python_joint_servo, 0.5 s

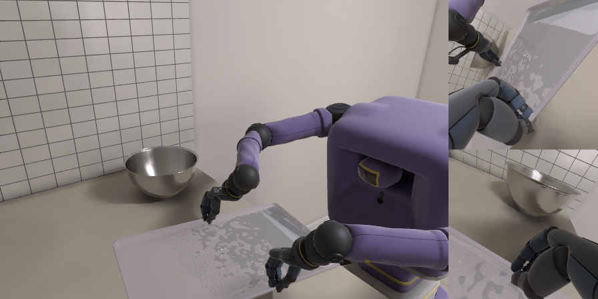R joints 93 25 -86 75 49 -110 148, 653 -268 30, 32 -3 -95, -14 -99 -1, 0, tips 18 29 104, 26 42 105, 7 42 105. L joints 91 16 -78 56 103 -60 -72, 668 48 31, 33 -5 -94, 14 99 0, 0, tips 17 -33 105, 26 -46 105, 7 -46 105. Torso joints 251. Camera 1098 456 597, -53 -76 -38, -82 57 -1
right.servo_j([1.622, 0.442, -1.507, 1.303, 0.850, -1.922, 2.583])
right.gripper.move(0.000)
right.move_thumb(0.018, 0.029, 0.104)
right.move_index(0.026, 0.042, 0.105)
right.move_middle(0.007, 0.042, 0.105)
left.servo_j([1.585, 0.276, -1.353, 0.986, 1.794, -1.044, -1.254])
left.gripper.move(0.000)
left.move_thumb(0.017, -0.033, 0.105)
left.move_index(0.026, -0.046, 0.105)
left.move_middle(0.007, -0.046, 0.105)
torso.move(0.251)

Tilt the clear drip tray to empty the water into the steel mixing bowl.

right.servo_j([1.628, 0.442, -1.504, 1.306, 0.851, -1.927, 2.577])
right.move_thumb(0.022, 0.059, 0.087)
right.move_index(0.026, 0.020, 0.088)
right.move_middle(0.007, 0.030, 0.097)
left.servo_j([1.592, 0.274, -1.352, 0.986, 1.794, -1.050, -1.252])
left.move_thumb(0.022, -0.067, 0.084)
left.move_index(0.026, -0.024, 0.091)
left.move_middle(0.007, -0.035, 0.099)
